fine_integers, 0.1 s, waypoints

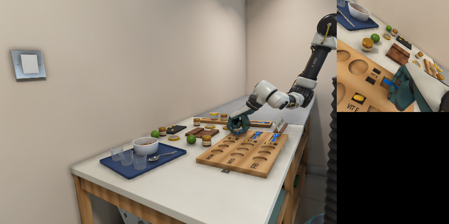R 411 -434 18, 9 2 -100, 17 -99 0, 0, tips 18 36 106, 19 55 107, 6 44 69, -10 41 61, -21 40 55. Base. Camera 1246 34 316, -66 -73 -18, -73 68 -7
41098,-43406,1845,-31191,-2669,-1379,0,1752,3556,10591,1875,5530,10722,622,4364,6859,-956,4111,6112,-2099,4035,5532,0,0,0

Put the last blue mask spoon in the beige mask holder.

41004,-43363,1308,-31198,-2598,-1374,118,1763,3736,10603,1886,5392,10661,613,4363,6846,-968,4107,6132,-2065,4034,5521,-5,-7,-1
